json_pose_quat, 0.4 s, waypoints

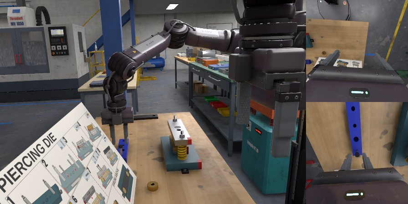R 601 -73 84, 0 0 -100, -100 0 0, 34. L 337 408 296, 0 -1 -100, 3 100 -1, 110. Base. Camera 508 730 431, -4 -97 -25, -100 5 -4
{"right": {"position": [0.601, -0.073, 0.084], "rotation": [0.001, 0.707, -0.707, -0.001], "gripper": 0.034}, "left": {"position": [0.337, 0.408, 0.296], "rotation": [0.002, 0.017, 1.000, -0.003], "gripper": 0.110}, "base": [0.000, 0.000, 0.000]}

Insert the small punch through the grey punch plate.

{"right": {"position": [0.600, -0.073, 0.070], "gripper": 0.000}}
